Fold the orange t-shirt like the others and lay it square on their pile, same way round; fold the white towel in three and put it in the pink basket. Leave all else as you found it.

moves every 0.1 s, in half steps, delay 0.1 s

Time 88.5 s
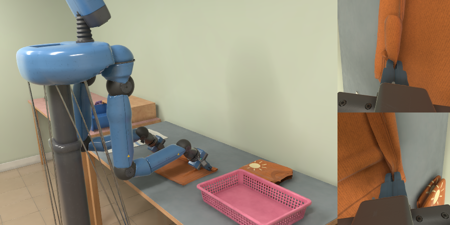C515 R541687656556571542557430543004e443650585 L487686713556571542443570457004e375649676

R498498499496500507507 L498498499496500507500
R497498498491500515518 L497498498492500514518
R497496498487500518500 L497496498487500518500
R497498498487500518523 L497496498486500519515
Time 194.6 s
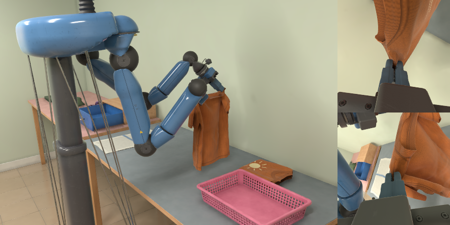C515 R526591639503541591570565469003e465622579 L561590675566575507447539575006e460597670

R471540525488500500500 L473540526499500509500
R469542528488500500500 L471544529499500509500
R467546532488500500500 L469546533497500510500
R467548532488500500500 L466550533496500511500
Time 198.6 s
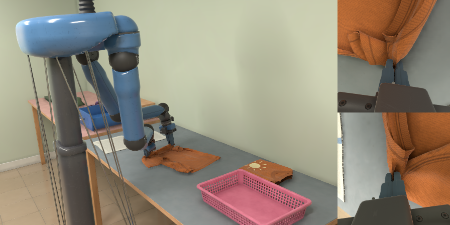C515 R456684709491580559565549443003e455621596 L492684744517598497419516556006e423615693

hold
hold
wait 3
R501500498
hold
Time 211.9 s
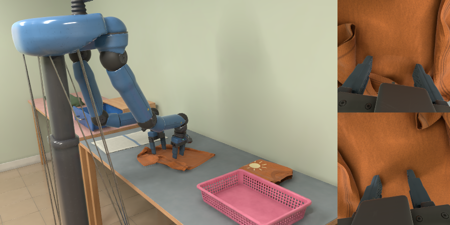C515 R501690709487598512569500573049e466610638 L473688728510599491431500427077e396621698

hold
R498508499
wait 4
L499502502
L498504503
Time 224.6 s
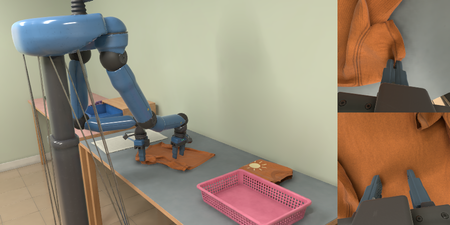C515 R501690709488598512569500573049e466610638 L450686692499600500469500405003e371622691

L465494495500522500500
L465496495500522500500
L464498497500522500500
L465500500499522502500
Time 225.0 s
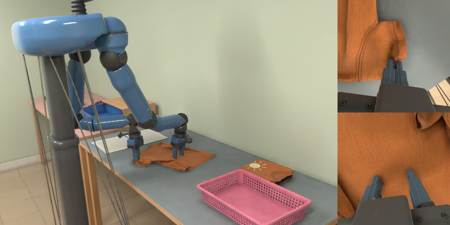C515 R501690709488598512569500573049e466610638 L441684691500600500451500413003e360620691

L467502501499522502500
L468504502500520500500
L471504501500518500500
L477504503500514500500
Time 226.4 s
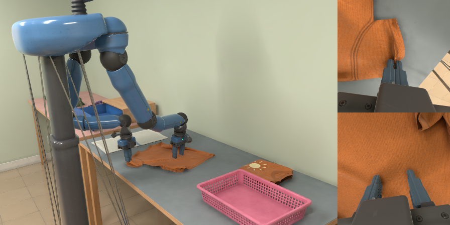C515 R501688709488599511569500573049e465611638 L431685691500600500433500425003e352617691

R497470489497500498500
R499470483496500495497
R502470471496498495500
R504472455496498495500
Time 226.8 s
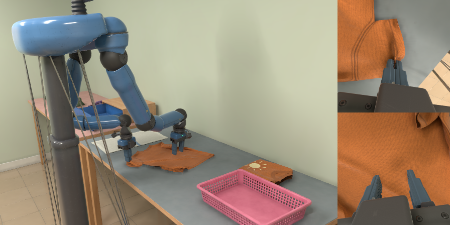C515 R501682706491599509568500573049e463613634 L431685691500600500433500425003e352617691

R506474440496500495500
R509476428495500497495
R509480424495498497500
R508486425496498495500
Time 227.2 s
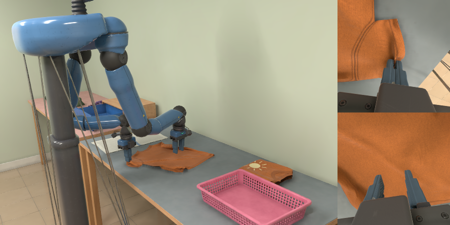C515 R503676692494600506568500574041e458618623 L431685691500600500433500425003e352617691

R507494431494498494500
R505498438495500497495
R502500443497500498500
R500502446497500498500
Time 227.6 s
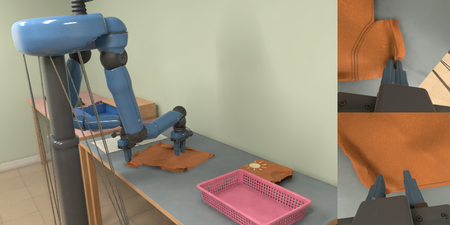C515 R504674679496600503567500574036e454620617 L431685691500600500433500425003e352617691

R500506451495500497500
R499508455498500496497
R500508462498500496500
R500508469
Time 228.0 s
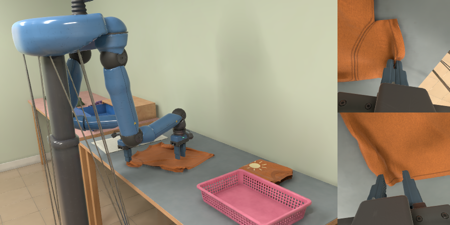C515 R504676667499600501567500574033e449622609 L431685691500600500433500425003e352617691

R499508478
R498506485498500499500
hold
hold
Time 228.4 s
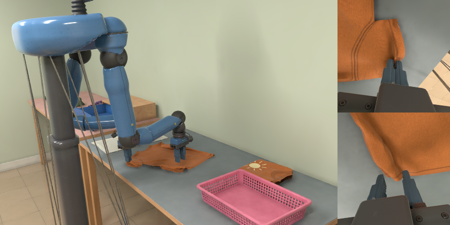C515 R504677663500600500567500574033e447622607 L431685691500600500433500425003e352617691

hold
R500500500500504500500
R498500499500508500500
R499500497500514500500
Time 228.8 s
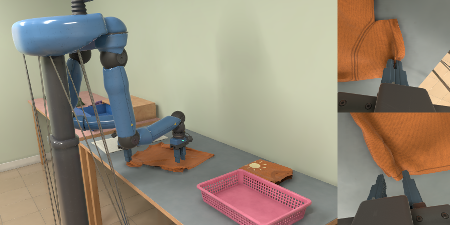C515 R504677663500600500569500572033e447622607 L431685691500600500433500425003e352617691

R498500496500518500497
R497502498500524500500
R495502497500528500500
R495504497500532500500
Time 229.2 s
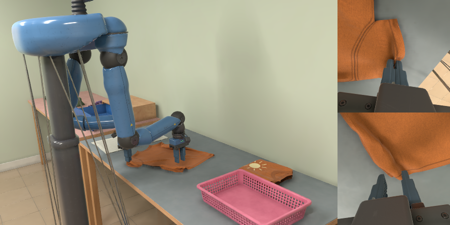C515 R503677662500600500581500559030e446622606 L431685691500600500433500425003e352617691

R496506495500534500500
R496506495500534500500
R496506495500536500500
R497508498500536500500
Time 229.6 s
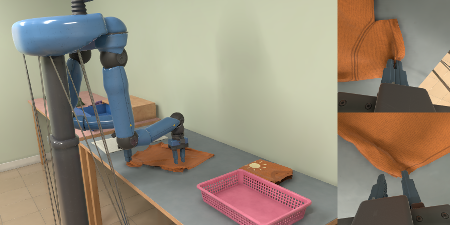C515 R502679661500600500593500536030e445622605 L431685691500600500433500425003e352617691

R495510497500536500500
R495510497500534500500
R496510495500534500500
R498510496500536500500
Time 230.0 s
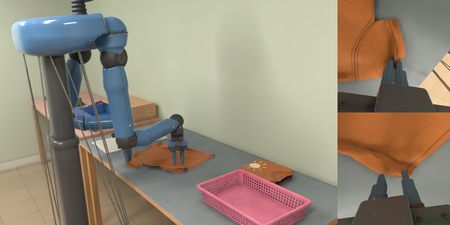C515 R501681660500600500600500510030e445622604 L431685691500600500433500425003e352617691

R498510496500536500497
R497510498500536500500
R495512497500534500500
R498512496500526500500
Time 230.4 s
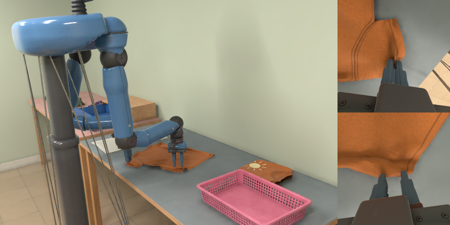C515 R501683660500600500599500485027e444622604 L431685691500600500433500425003e352617691

R498514496500518500500
R497514498500514500500
R497514498500512500500
R498514499500510500500
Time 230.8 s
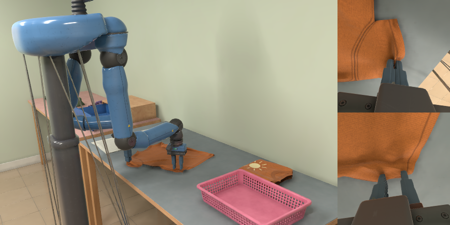C515 R500687659500600500596500471027e443622603 L431685691500600500433500425003e352617691

R498512499500508500497
R500508500501506498500
R501506498
R499504497500502500496
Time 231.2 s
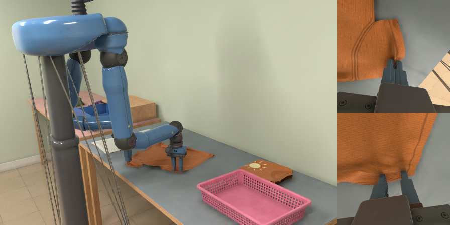C515 R500689659500600500594500466024e443622603 L431685691500600500433500425003e352617691

R498500499
R500500500500500500503
R500500500
hold
hold
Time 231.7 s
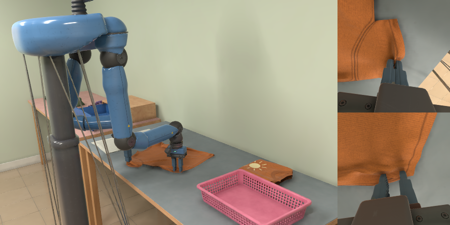C515 R500689659500600500594500466026e443622603 L431685691500600500433500425003e352617691

hold
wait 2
R500502500
R500504500
R500506500
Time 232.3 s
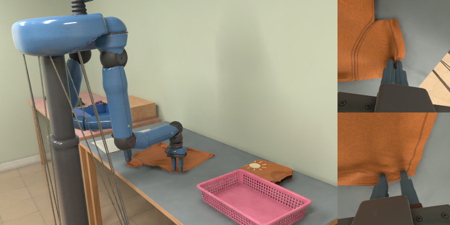C515 R500690659500600500594500466026e443622603 L431685691500600500433500425003e352617691

hold
R500504500
R500506500
hold
R498506499499500502495
hold
R497506501500500500490
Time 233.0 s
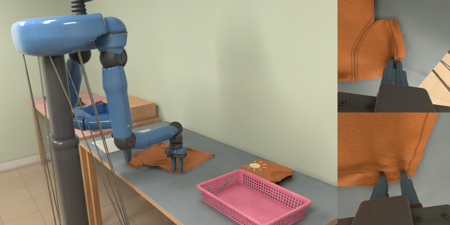C515 R500690659500600500594500466026e443622603 L431685691500600500433500425003e352617691

R497506501502500501490
R496506500501500503497
R495506501
R495506501499500502494
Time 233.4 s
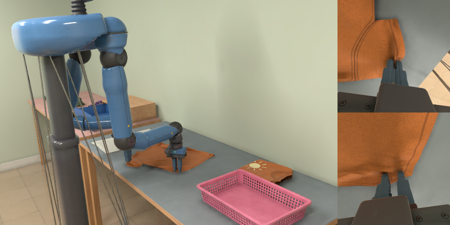C515 R500690659500600500594500465016e443622603 L431685691500600500433500425003e352617691

R496506500
R493506500499500502494
R490506501499500502495
R490506501
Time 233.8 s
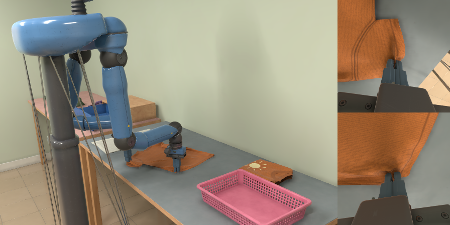C515 R499690659500600500594500465004e443622603 L431685691500600500433500425003e352617691

hold
hold
hold
R497500498500502500500
R495492497499504502500
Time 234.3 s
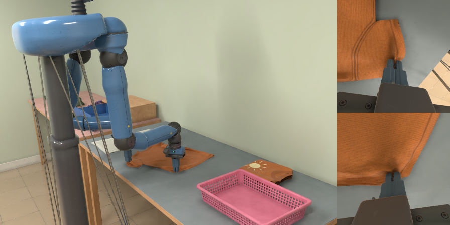C515 R498690660500600500594500465003e442623602 L431685691500600500433500425003e352617691

R494486494499510502500
R495482492502514501495
R493484489502520501500
R491488488500526500500
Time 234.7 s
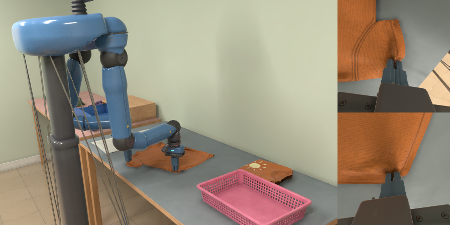C515 R497687658500600500591500459003e441623601 L431685691500600500433500425003e352617691

R489490487498528499500
R487492487500526500500
R488494488499522502500
R492498490499516502500
